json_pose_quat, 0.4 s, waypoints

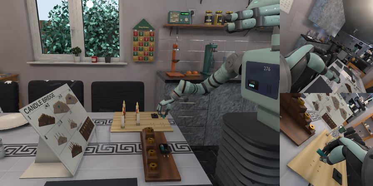R 451 -256 82, 10 0 -100, 100 1 10, 10, tips 13 28 105, 20 50 105, 6 50 105. L 457 355 504, 85 -51 -15, -52 -86 -4, 81, tips 13 10 103, 18 -89 104, 3 -89 105. Base. Camera 637 672 464, -5 -96 -26, -100 5 2
{"right": {"position": [0.451, -0.256, 0.082], "rotation": [0.035, 0.703, 0.710, 0.034], "gripper": 0.010, "thumb": [0.013, 0.028, 0.105], "index": [0.020, 0.050, 0.105], "middle": [0.006, 0.050, 0.105]}, "left": {"position": [0.457, 0.355, 0.504], "rotation": [0.160, 0.726, -0.216, 0.632], "gripper": 0.081, "thumb": [0.013, 0.010, 0.103], "index": [0.018, -0.089, 0.104], "middle": [0.003, -0.089, 0.105]}, "base": [0.000, 0.000, 0.000]}

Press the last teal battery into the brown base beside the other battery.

{"right": {"position": [0.458, -0.182, 0.121], "rotation": [0.131, 0.690, 0.700, 0.130], "gripper": 0.000, "thumb": [0.013, 0.037, 0.102], "index": [0.019, 0.045, 0.103], "middle": [0.005, 0.046, 0.103]}, "left": {"position": [0.457, 0.356, 0.504], "rotation": [0.159, 0.726, -0.217, 0.633]}}
